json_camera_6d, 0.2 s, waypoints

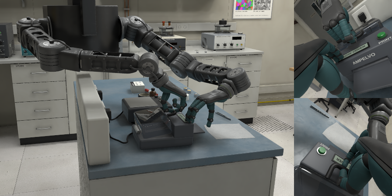R 104 60 1236, 0 97 26, 98 -5 20, 0, tips 17 35 106, 19 55 108, 7 44 65, -10 41 57. L 193 87 1215, -32 94 9, 84 23 50, 87, tips 15 4 124, 21 -97 125, 4 -98 125, -12 -98 122. Base. Camera 494, 0 -96 -27
{"right": {"position": [0.104, 0.060, 1.236], "rotation": [-0.211, -0.256, 0.943, 0.978, -0.053, 0.204], "gripper": 0.000, "thumb": [0.017, 0.035, 0.106], "index": [0.019, 0.055, 0.108], "middle": [0.007, 0.044, 0.065], "ring": [-0.010, 0.041, 0.057]}, "left": {"position": [0.193, 0.087, 1.215], "rotation": [-0.449, -0.233, 0.863, 0.836, 0.232, 0.497], "gripper": 0.087, "thumb": [0.015, 0.004, 0.124], "index": [0.021, -0.097, 0.125], "middle": [0.004, -0.098, 0.125], "ring": [-0.012, -0.098, 0.122]}, "base": [0.000, 0.000, 0.000]}

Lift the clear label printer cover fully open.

{"right": {"position": [0.091, 0.038, 1.226], "rotation": [-0.224, -0.251, 0.942, 0.975, -0.056, 0.217], "gripper": 0.000, "thumb": [0.019, 0.044, 0.101], "index": [0.021, 0.045, 0.102], "middle": [0.007, 0.045, 0.063], "ring": [-0.010, 0.042, 0.056]}, "left": {"position": [0.192, 0.087, 1.215], "rotation": [-0.449, -0.234, 0.863, 0.836, 0.230, 0.497], "gripper": 0.087, "thumb": [0.015, 0.004, 0.124], "index": [0.021, -0.098, 0.125], "middle": [0.004, -0.097, 0.126], "ring": [-0.012, -0.098, 0.122]}, "base": [0.000, 0.000, 0.000]}
